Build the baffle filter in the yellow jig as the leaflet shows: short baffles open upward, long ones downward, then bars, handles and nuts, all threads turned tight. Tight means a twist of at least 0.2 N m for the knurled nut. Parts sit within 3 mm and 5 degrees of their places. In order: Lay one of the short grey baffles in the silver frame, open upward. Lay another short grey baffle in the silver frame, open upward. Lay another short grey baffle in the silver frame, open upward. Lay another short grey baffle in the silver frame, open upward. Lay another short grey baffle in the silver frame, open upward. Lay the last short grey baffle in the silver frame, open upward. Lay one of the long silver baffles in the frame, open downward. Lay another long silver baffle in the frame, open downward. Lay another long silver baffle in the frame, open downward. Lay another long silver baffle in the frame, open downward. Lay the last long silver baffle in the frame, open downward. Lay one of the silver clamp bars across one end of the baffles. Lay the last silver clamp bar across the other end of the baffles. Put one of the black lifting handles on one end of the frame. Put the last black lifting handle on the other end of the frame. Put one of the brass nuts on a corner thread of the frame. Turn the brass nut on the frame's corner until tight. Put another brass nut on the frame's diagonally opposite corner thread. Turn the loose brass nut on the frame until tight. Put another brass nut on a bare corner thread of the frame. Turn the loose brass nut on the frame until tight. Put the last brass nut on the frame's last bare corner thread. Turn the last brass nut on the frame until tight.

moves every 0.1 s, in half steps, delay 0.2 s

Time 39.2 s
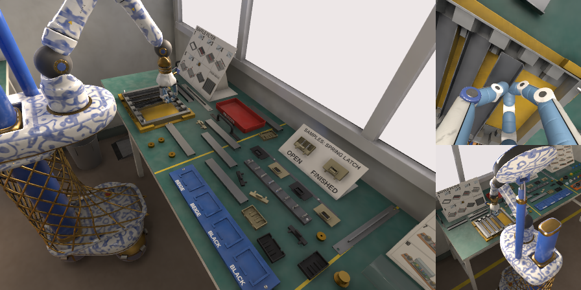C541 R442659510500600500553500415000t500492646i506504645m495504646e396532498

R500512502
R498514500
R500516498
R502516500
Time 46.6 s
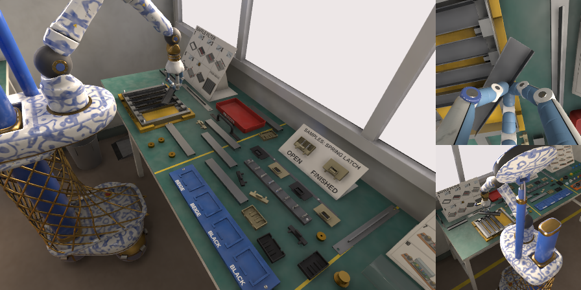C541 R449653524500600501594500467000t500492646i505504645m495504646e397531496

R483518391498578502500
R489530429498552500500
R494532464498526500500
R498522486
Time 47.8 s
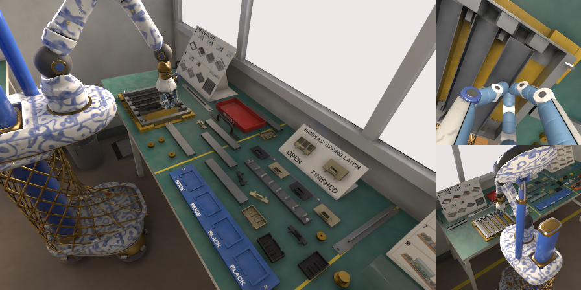C541 R444659497499600500553501415000t500492646i505504645m495504646e399530492

R500514500
R500516500
R500516500
R500514500
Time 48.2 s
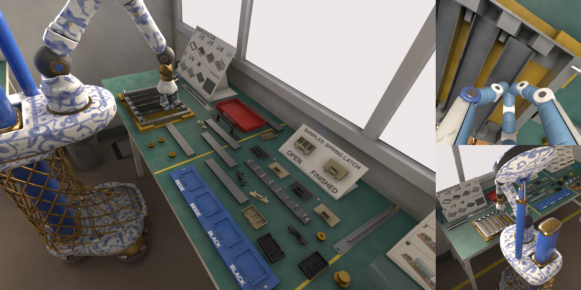C541 R444663498496600502553504415000t500492646i505504645m495504646e402532492

R500512500
R500510500
R498508498
hold
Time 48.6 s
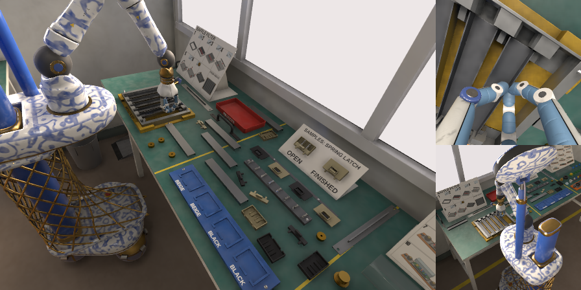C541 R444665498496600502553504415000t500492646i505504645m495504646e404534492

R500502500
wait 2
Rt500509495i489493492m512493492
Rt500500499i499500500m501500500
Rt500499500i501500500m499500500
Rt500499500i501500500m499500500
Rt500498500i501500499m498500499
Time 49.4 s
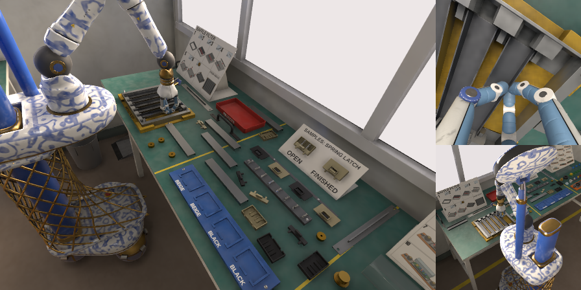C541 R444666498496600502553504415001t500491646i506505646m494505646e405534492

Rt500497500i502501499m498501499
Rt500496500i503501499m497501499
R500500500t500496501m497501500
Rt500496501m498500500
hold
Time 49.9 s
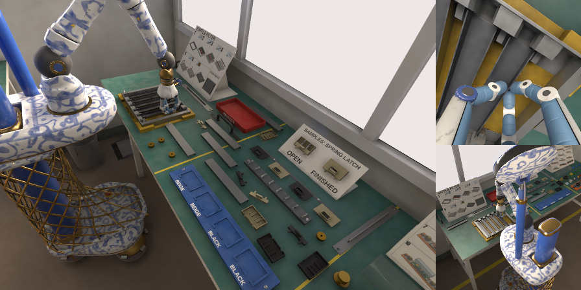C541 R444667498496600502553504415006t500489645i509507645m491507645e405534492

R500494500m500500501
R500482500
R500468500t500500501i501500501m499501501
R500460500
R497456517500492500500i502500501m499500500
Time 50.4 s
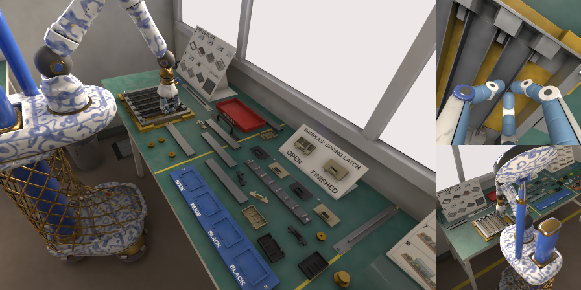C541 R444664498496600502553504415010t500485646i510507645m489507647e402532491

R491456546500480500500m499500500
R483464584498466498500
R477480613498452498500m499500500
R474492630500444498500
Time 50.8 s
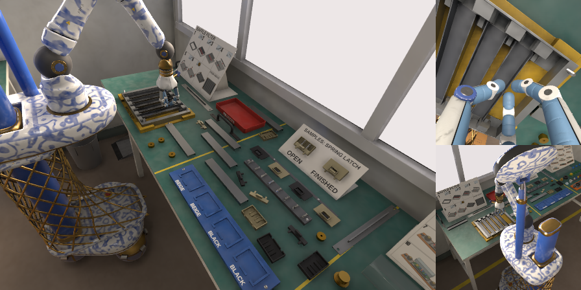C541 R443656502496600502558504419012t500486647i512507646m488507647e397529491

R473498636500442500500
R471500636502442500500
R471500636502444500500
R472500634502444498500
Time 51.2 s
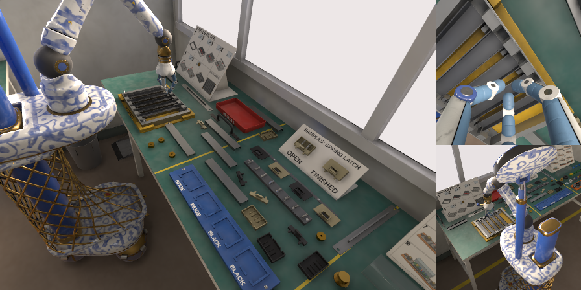C541 R438653527497600499584502446012t500486647i512507646m488507647e391531501

R472500634502442498500
R472500634504442497500
R472500634504442499500
R472500634504444499500
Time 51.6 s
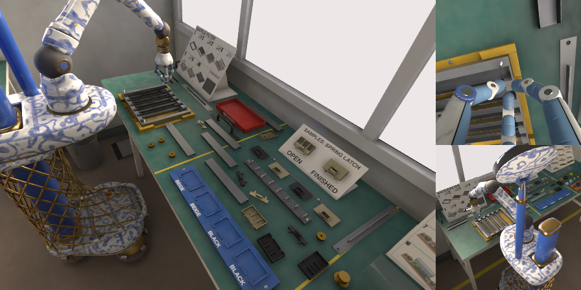C541 R432653555498600498599502486012t500486647i512507646m488507647e389540511

R473502636504444499500
R476508627504446497500
R478520617504450497500
R483530588502462500500
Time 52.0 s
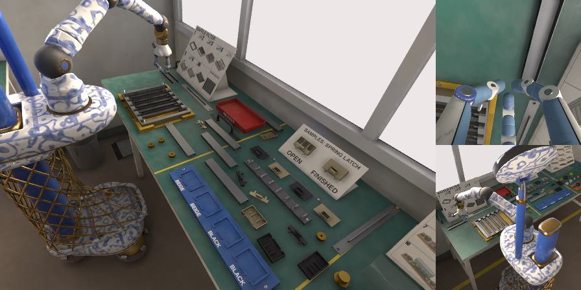C541 R426653587499600499595501532012t500486647i512507646m488507647e389560525

R492538552502478500500
R497532523504490499500
hold
hold
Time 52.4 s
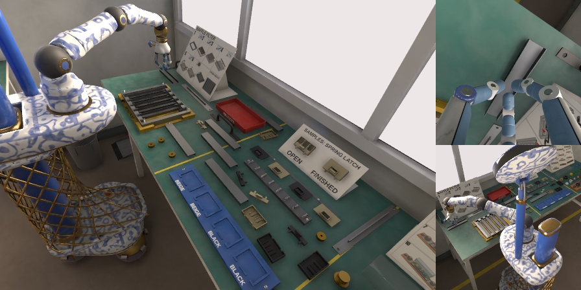C541 R423659602500600498585501553012t500486647i512507646m488507647e390578531

hold
R500500500500500500500
hold
hold
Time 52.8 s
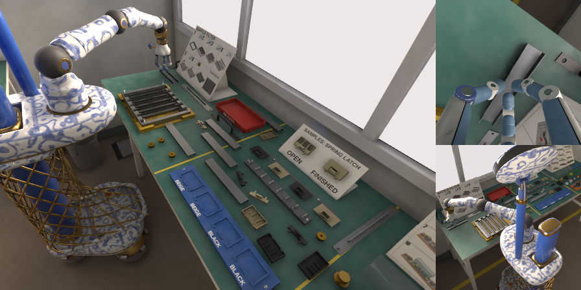C541 R423661603500600500584500554012t500486647i512507646m488507647e390579531

R500516498
R497534496500498500500
R497538496
R498532498
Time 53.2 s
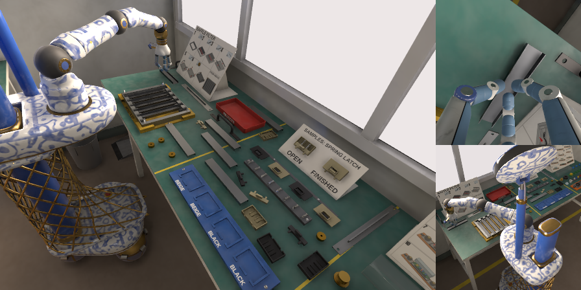C541 R422663603500600500584500554012t500486647i512507646m488507647e390581532

R500518498
hold
R500502500
hold
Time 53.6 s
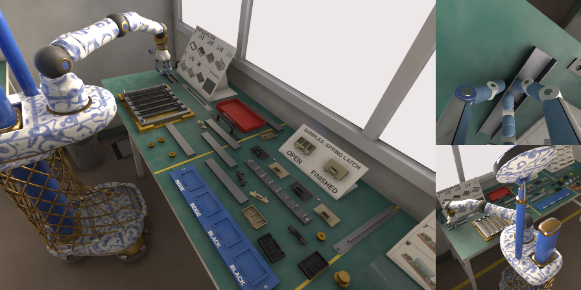C541 R422668603500600500584500555012t500486647i512507646m488507646e390582532

Ri501501501
Rt500503500i499499501m501499501
Rt500505500i497498501m504498501
Rt500505500i496498500m504498500
Rt500505500i495497500m505498500
Rt500500499i495497500m505497500
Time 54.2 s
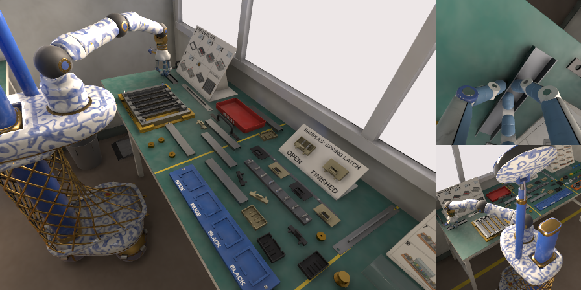C541 R422668603500600500584500555007t500489647i511506647m490506647e390582532

Ri500500499m505497500
Rt500506497i495497496m505497496
Rt500515494i486492491m512493491
Rt500520489i478487484m520488483
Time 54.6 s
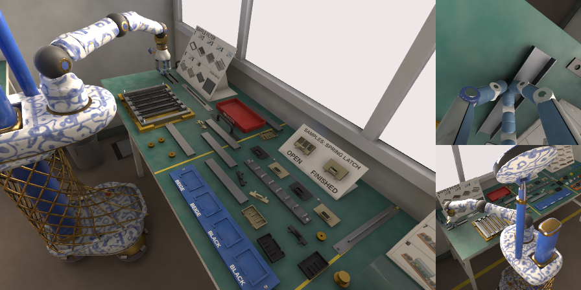C541 R422668603500600500584500555003t500489647i508505647m494504647e390582532

Rt500520489i477486483m522486483
R500500500
R500488500t500519488i479487483m521487483
R500476500
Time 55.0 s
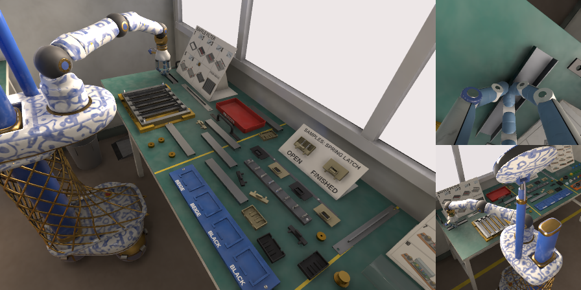C541 R422668603500600500584500555000t500492646i505504645m495504646e390582532

R500464500
R501456496500502500500
R504448477500510500500
R511446452500520500500
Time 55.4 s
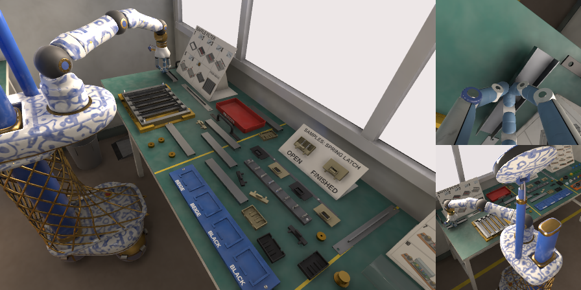C541 R422663603500600500584500555000t500493646i505504645m495504646e390579531

R517458416500534500500
R523476389498546500500
R527488374498552502500
R528496372498554502500
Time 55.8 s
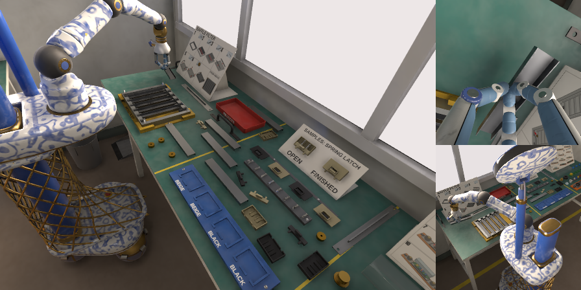C541 R425654590500600501592499538000t500493646i505504645m495504646e389561526

R528498372498554500500
R528500372498552500500
R526500370498552500500
R526500372498554500500
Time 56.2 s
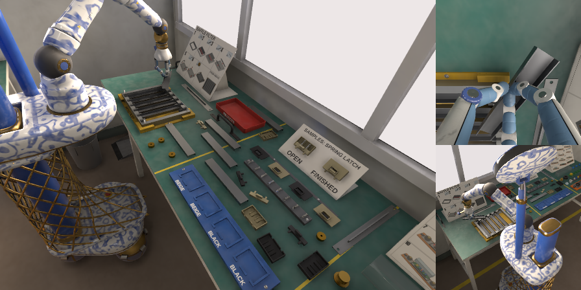C541 R431653560500600501600500496000t500493646i505504645m495504646e389540512

R526498372498554500500
R528500372498552500500e504470461
R528500372498552500500
R529500374498552500500
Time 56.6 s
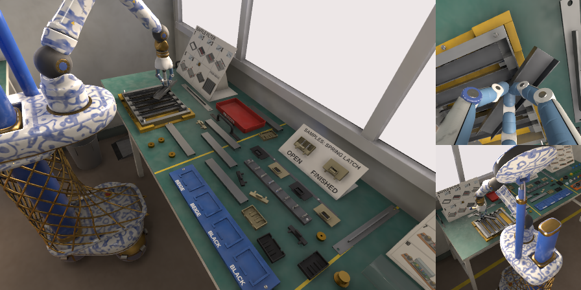C541 R436653537500600501593500462000t500493646i505504645m495504646e390533504

R528500372498554502500
R527502374498552502500
R524506385498548500500
R521514402498540500500
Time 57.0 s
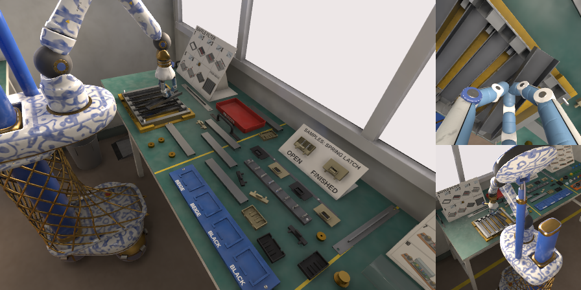C541 R442654507500600501568501427000t500493646i505504645m495504646e394527492

R513526439498524500500
R504532477
R500522498
hold
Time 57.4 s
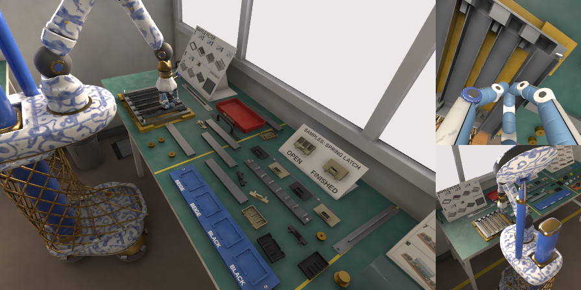C541 R445657493499600500553501415000t500493646i505504645m495504646e398528489

hold
hold
R500502502498500502500
R500504502499498506500
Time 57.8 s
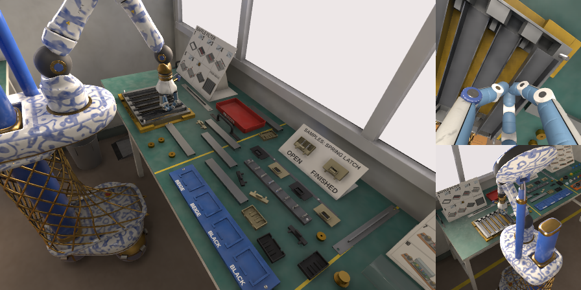C541 R445659493500600500553500415000t500493646i505504645m495504646e400529489

R500508502
R500512500
R500514500
R500516500
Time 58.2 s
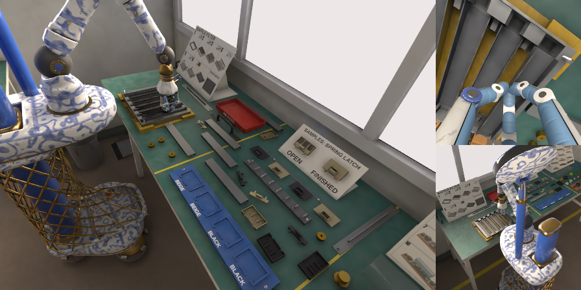C541 R445661493497600499554501416000t500493646i505504645m495504646e401531490

R500516500
R500514500
R500512500
R500510500
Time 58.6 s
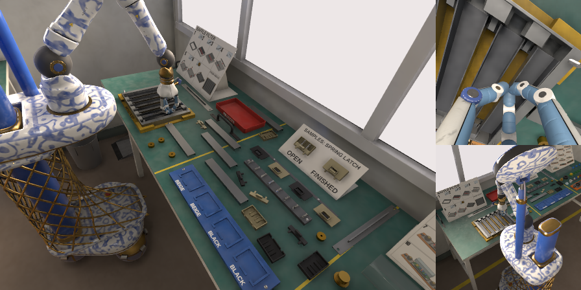C541 R445664493497600499554501416000t500493646i505504645m495504646e404533491

R500506500
R500504500
hold
Rt500518489
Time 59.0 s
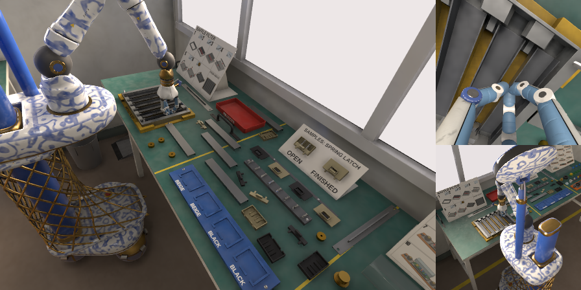C541 R445666493497600499554501416000t500493646i505504645m495504646e405534491

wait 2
Rt500510495i489493493m511493493
Rt500500499i499500500m501500500
Rt500499500i501500500m499500500
Rt500498500i501500500m499500500
Rt500498500i502500499m498500499
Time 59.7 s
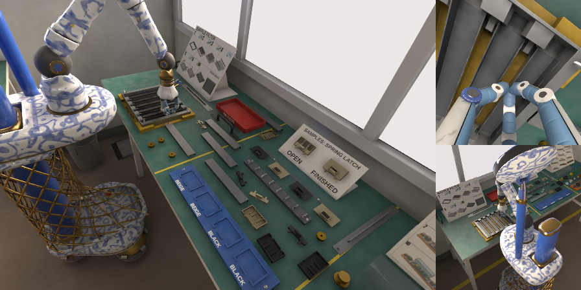C541 R445666493497600499554501416001t500492646i506506646m494506647e405534491

Rt500497500i502501499m498501499
Rt500496500
Rt500495500i502501500m498501500
R498494502t500495502
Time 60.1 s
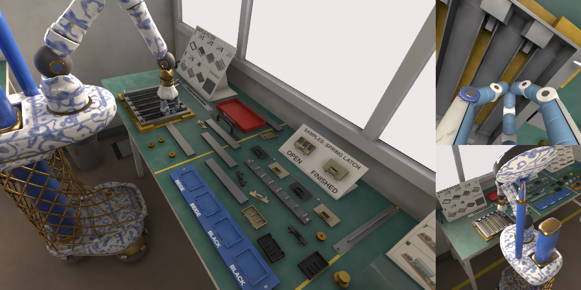C541 R445666493497600499554501416003t500491645i508506645m492506645e405534491

R498484502t500494502
R500472500
R500464500
R500458500
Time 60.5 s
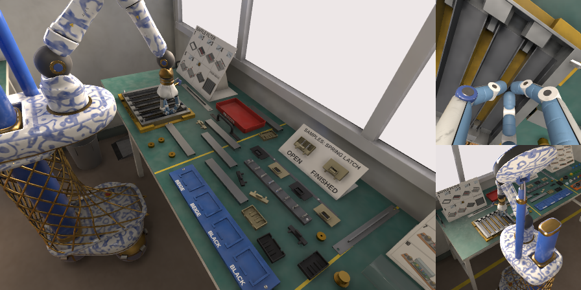C541 R445664493497600499554501416008t500488645i509507645m491507646e404533491

R500454500t500501501i501500501m499500501
R500458500t500502500i502500501m498500501
R500468500
R502480500
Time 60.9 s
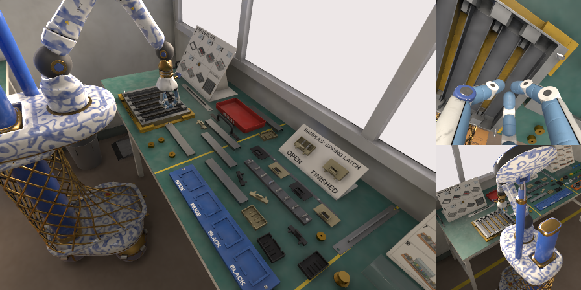C541 R445654494497600499554501416010t500486647i510507646m490507646e397527489

hold
hold
hold
B501497500
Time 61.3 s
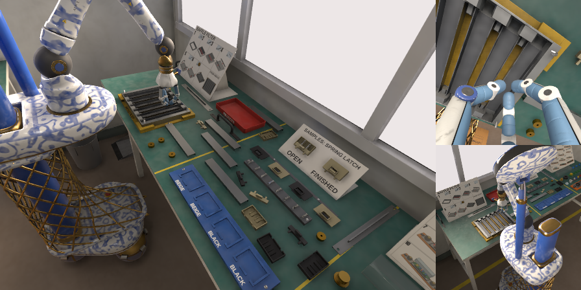C541 R445651493497600499554501416010t500487646i511507646m489507646e396526488

B504490500
B508481500
B512471500
B516461500
B519453500
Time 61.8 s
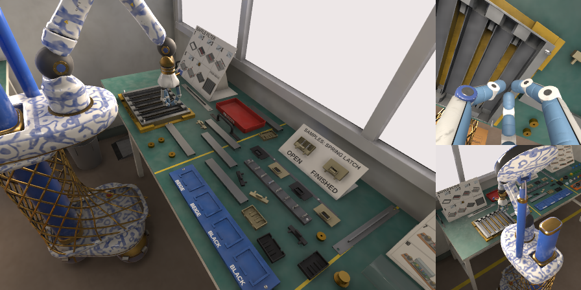C541 R450651490497600499554501416010t500487646i511507646m489507646e402526483

B522447500
B524441500
B526437500
B526436500
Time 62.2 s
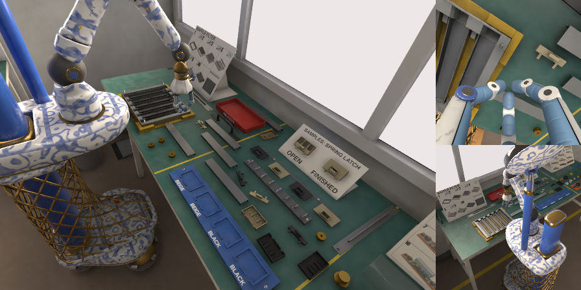C541 R465651479497600499554501416010t500487646i511507646m489507646e416526474

B526436500
B525438500
B524442500
B522448500
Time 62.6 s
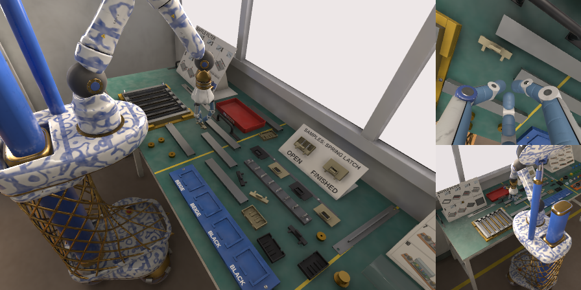C541 R489652462497600499554501416010t500487646i511507646m489507646e439526457

B519455500
B515463500
R498498500 B511472500
B507483500
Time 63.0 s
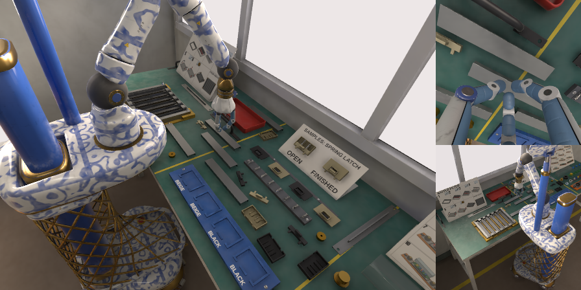C541 R508652448497600499554501416010t500487646i511507646m489507647e459526443

hold
hold
hold
hold
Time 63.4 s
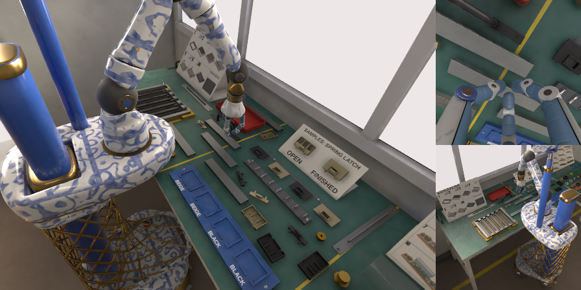C541 R515651443497600499554501416010t500487646i511507646m489507647e466526437

hold
hold
R501496516500486498500
R502494536501470496500
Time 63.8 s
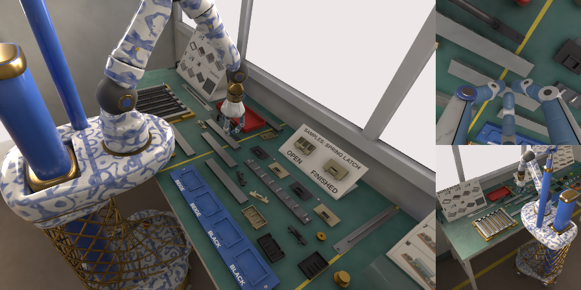C541 R515651443497600499554501416010t500487646i511507646m489507647e466526438

R504494564503450491500
R505496584502432489500
R506498600506420487500
R507498608508412487500
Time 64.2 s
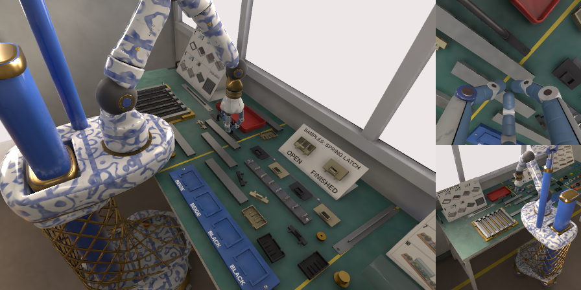C541 R516651450500600500570500428010t500487646i511507646m489507647e464526439

R509498610510410488500
R509500610513408490500
R509500610515408494500
R509500610515408496500
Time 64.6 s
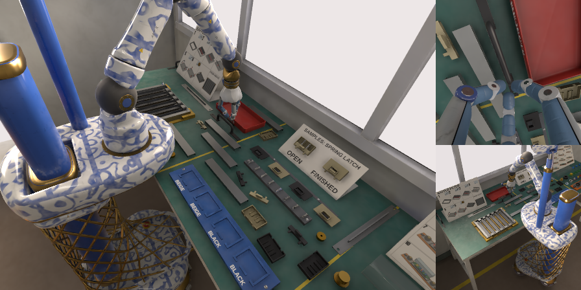C541 R517650473507600507598494482010t500487646i511507646m489507647e465528442

R511500612518408499500
R511502610518410501500
R512508601517416503500
R510516590515426504500
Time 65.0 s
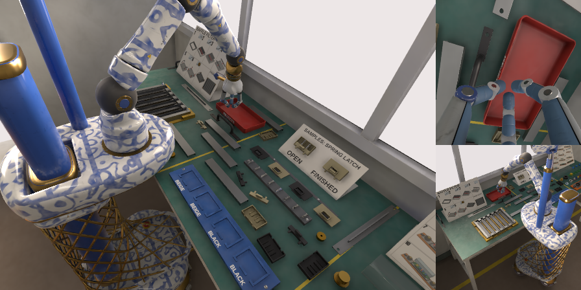C541 R519650499498598522584490554010t500487646i511507646m489507647e478538442

R508524564511446502500
R506528538506468501500
R502518516504486501500
hold
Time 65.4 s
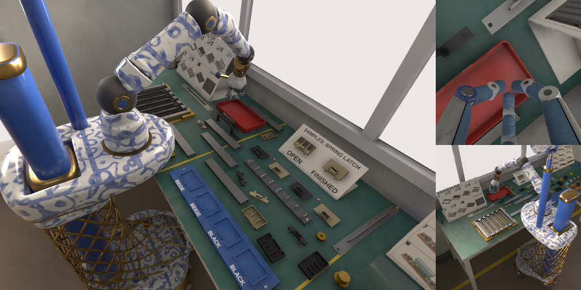C541 R520653515485596525553486584010t500487646i511507646m489507647e486549446

R500500498
hold
R500502500
R498516502
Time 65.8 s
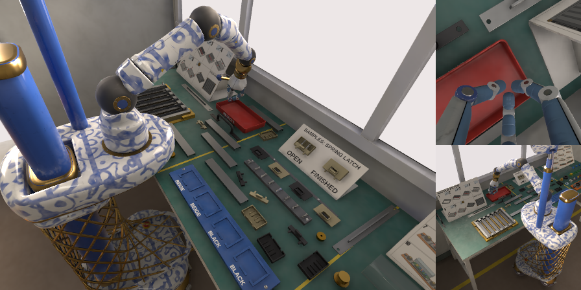C541 R520656517483595526548485587010t500487646i511507646m489507647e488553447

R496530503
R494538503
R494538503
R493532507
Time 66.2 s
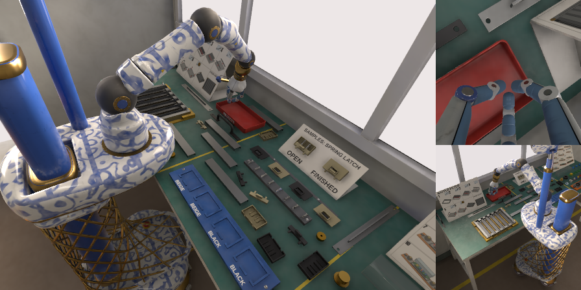C541 R520660517483595526548485587010t500487646i511507646m489507647e489556448

R490520514
R487510520
R485502523
R484500525
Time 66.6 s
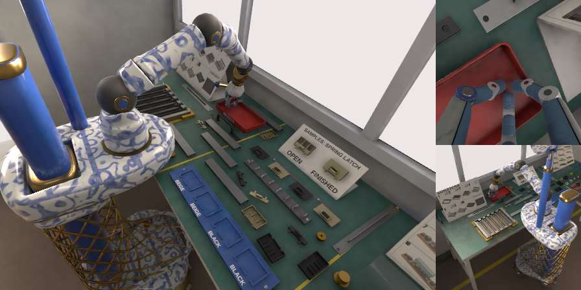C541 R518666520483595526548485587010t500487646i511507646m489507647e489559450

R482500527i503501502
R484500525i504502502
R485500521
R492500513i504502502
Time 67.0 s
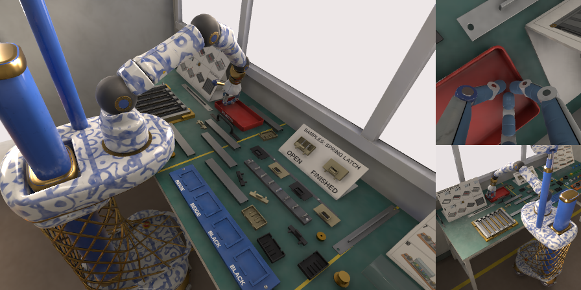C541 R515666524483595526548485587009t500487646i509506645m489507647e488560453

Ri504502502
Ri504502502
hold
hold
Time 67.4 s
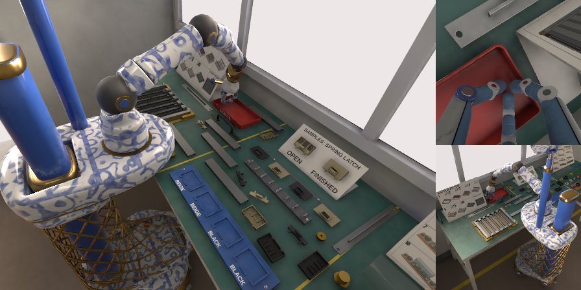C541 R514666527483595526548485587010t500487646i511506646m489507647e487560455

R501496496
R505488491i504503502
R506470489i503502501
R510456486i499500499
R514456486500502498500i498499499
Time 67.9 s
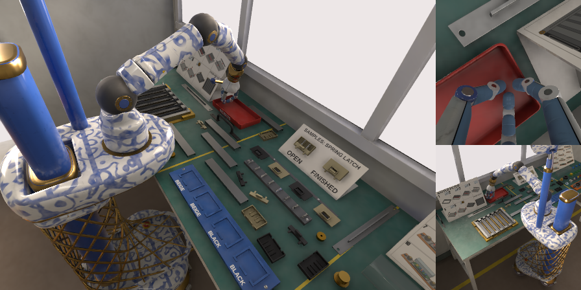C541 R514663526483595526548485587013t500487646i514508648m489507647e487558453

R522464484498504498500i497499499
R546472472495512495500
R572480456493520493500
R592488443491526491500
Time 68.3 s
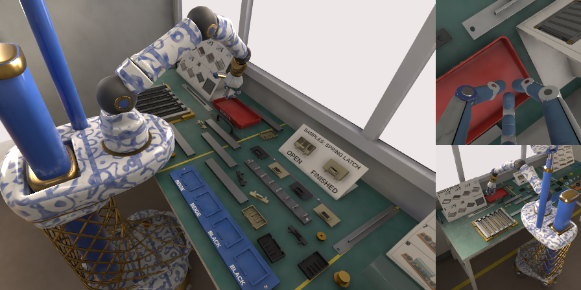C541 R520655522487596525551485585011t500487646i512507647m489507647e486553450

R603496437486530490500
R607498437486532490500
R607498437486532490500
R607500435487530492500
